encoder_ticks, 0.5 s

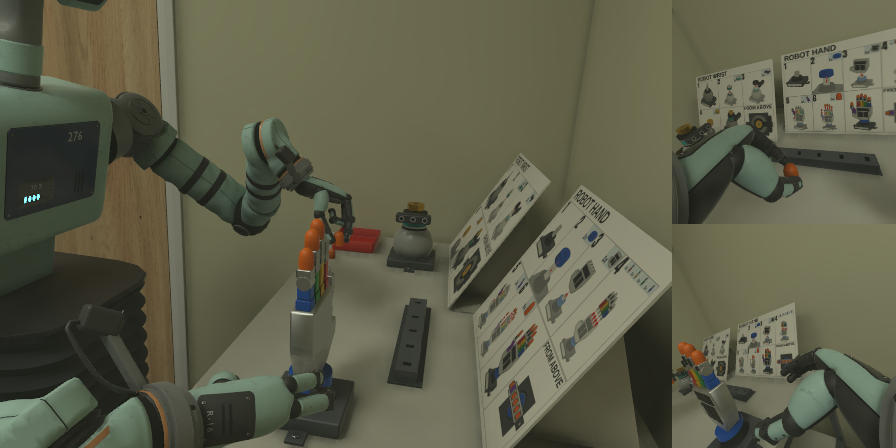R joints 33 53 -4 81 137 -70 25, 571 -281 152, -11 92 -38, 98 16 8, 63, tips 12 1 104, 18 77 105, 3 77 105. L joints 48 33 -21 126 68 -136 142, 535 146 165, 31 -40 -86, -79 -61 0, 6, tips 13 -25 104, 13 -50 105, 5 -38 53. Torso joints 189. Base. Camera 707 -669 411, -21 94 -26, 97 22 4
2426,2651,2000,2966,3610,1252,2327,63,12,1,104,18,77,105,3,77,105,2591,2425,1805,3478,2823,505,3667,6,13,-25,104,13,-50,105,5,-38,53,189,0,0,2048

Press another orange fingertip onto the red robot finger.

2425,2651,2000,2966,3610,1252,2327,64,13,1,104,18,77,105,3,77,105,2772,2337,1774,3369,2916,540,3552,0,13,-34,102,14,-40,102,5,-38,53,189,0,0,2048
